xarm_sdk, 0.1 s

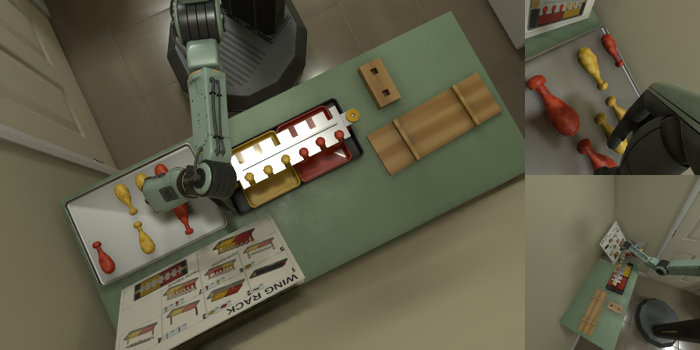R 612 272 898, -21 -35 -91, 88 -47 -3, 15, tips 20 32 149, 20 80 150, 8 53 89, -13 48 79. Base. Camera 564 535 2028, -9 -8 -99, -56 83 -1
arm.set_servo_cartesian([612.1, 271.7, 898.4, -178.3, 24.1, 62.8])
arm.set_gripper_position(111)
arm.move_thumb(19.9, 32.3, 149.0)
arm.move_index(20.3, 79.9, 150.4)
arm.move_middle(8.4, 52.9, 89.1)
arm.move_ring(-13.3, 48.3, 79.3)
base.move(0.0, 0.0, 0.0)

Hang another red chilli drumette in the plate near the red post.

arm.set_servo_cartesian([624.2, 281.0, 881.2, -178.3, 24.0, 62.8])
arm.set_gripper_position(107)
arm.move_thumb(20.2, 32.5, 149.0)
arm.move_index(20.6, 80.2, 150.3)
arm.move_middle(8.3, 53.0, 89.3)
arm.move_ring(-13.3, 48.2, 78.7)
